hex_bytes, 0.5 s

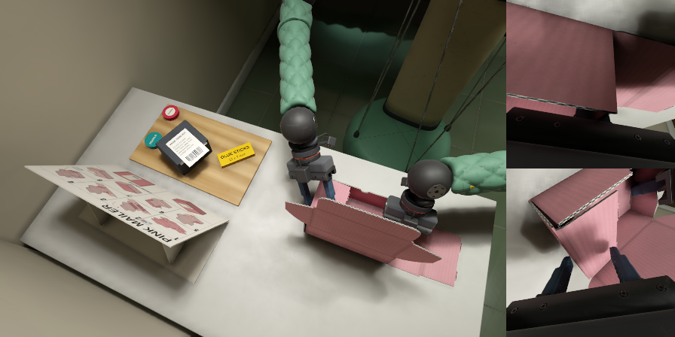R 101 787 296, 24 72 -65, 76 -56 -33, 62. L 289 853 205, -18 89 -43, 92 0 -40, 2. Base. Camera 1671, -8 89 45, 100 9 0

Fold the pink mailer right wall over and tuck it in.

8EB74097CB518056228A98017FB7FD800800800FF9800800800
